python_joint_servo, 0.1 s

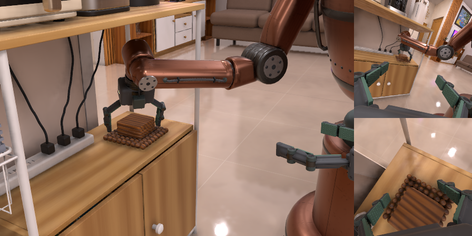R joints 39 1 5 74 -25 -98 -87, 648 -364 11, 1 -43 -90, -100 -1 -1, 138. L joints -17 32 -8 127 111 -48 92, 381 99 147, 37 -92 -7, -93 -38 3, 138. Torso joints 164. Camera 805 682 461, -25 -89 -37, -96 27 0
right.servo_j([0.674, 0.025, 0.082, 1.298, -0.438, -1.702, -1.524])
right.gripper.move(0.138)
left.servo_j([-0.291, 0.566, -0.134, 2.218, 1.933, -0.840, 1.613])
left.gripper.move(0.138)
torso.move(0.164)

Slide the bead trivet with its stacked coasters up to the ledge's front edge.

right.servo_j([0.703, -0.013, 0.081, 1.263, -0.461, -1.708, -1.497])
left.servo_j([-0.292, 0.566, -0.134, 2.217, 1.933, -0.840, 1.612])
